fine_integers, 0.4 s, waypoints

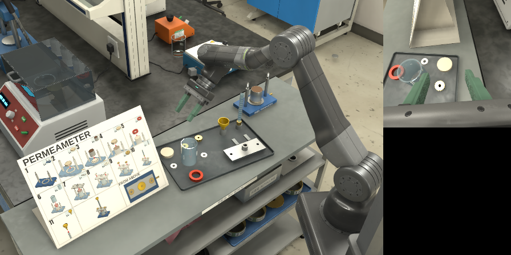R 459 501 148, -41 59 -70, 83 56 -1, 59. Base. Camera -779 572 1140, 76 -6 -65, -7 -100 1
45932,50145,14790,-11295,-21105,-4590,5924,0,0,0

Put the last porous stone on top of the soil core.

42422,55321,8716,-7135,-22449,-2993,5924,-1,7,-2
